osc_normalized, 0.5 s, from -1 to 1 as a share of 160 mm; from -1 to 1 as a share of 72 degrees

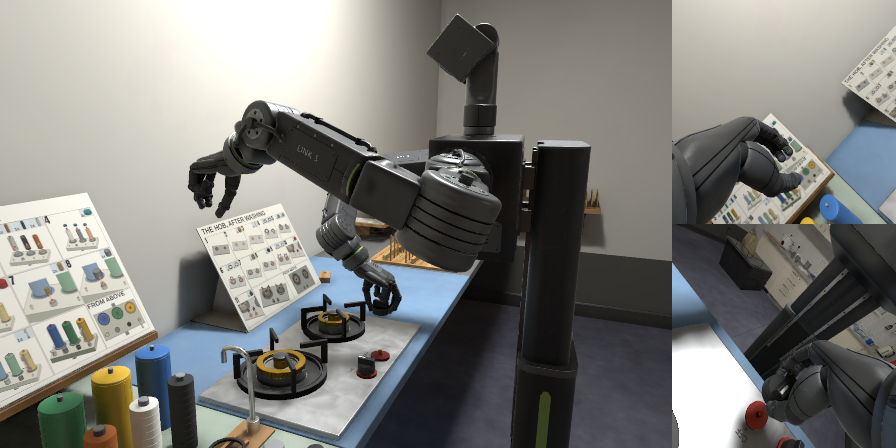R 245 25 123, -4 -1 -100, -99 -17 4, 30, tips 13 17 104, 20 60 105, 5 60 105, -8 36 47, -18 35 43. L 440 381 406, 34 -9 -94, -91 24 -35, 22, tips 13 -22 104, 20 -56 105, 5 -56 105, -8 -34 55, -18 -33 50. Base. Camera -47 1081 555, 35 -91 -21, -93 -36 0

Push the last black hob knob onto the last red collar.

[-0.032, 0.131, -0.236, 0.000, -0.005, 0.074, 0.62, 0.000, 0.000, 0.000, 0.000, 0.000, 0.000, 0.000, 0.000, 0.000, 0.000, 0.000, 0.000, 0.000, 0.000, 0.000, 0.000, 0.000, 0.000, 0.000, 0.000, 0.000, 0.47, 0.000, 0.000, 0.000, 0.000, 0.000, 0.000, 0.000, 0.000, 0.000, 0.000, 0.000, 0.000, 0.000, 0.000, 0.000, 0.000, 0.000, 0.000]
